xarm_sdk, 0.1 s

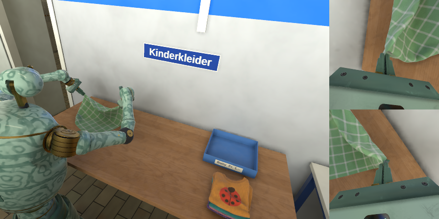R 685 -125 972, 45 42 -79, 88 -37 31, 2. L 682 275 970, 46 -33 -82, -86 3 -50, 2. Base. Camera -298 -842 1665, 80 33 -51, 41 -91 6
right.set_servo_cartesian([685.4, -125.5, 971.5, 158.6, -32.0, 79.1])
right.set_gripper_position(14)
left.set_servo_cartesian([682.2, 275.4, 969.9, -148.6, -15.6, -101.4])
left.set_gripper_position(16)
base.move(0.0, 0.0, 0.0)

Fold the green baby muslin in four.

right.set_servo_cartesian([697.7, -124.4, 959.6, 157.8, -32.1, 78.4])
right.set_gripper_position(12)
left.set_servo_cartesian([695.4, 275.8, 958.0, -147.9, -14.5, -101.1])
left.set_gripper_position(0)
base.move(0.0, -0.1, 0.0)
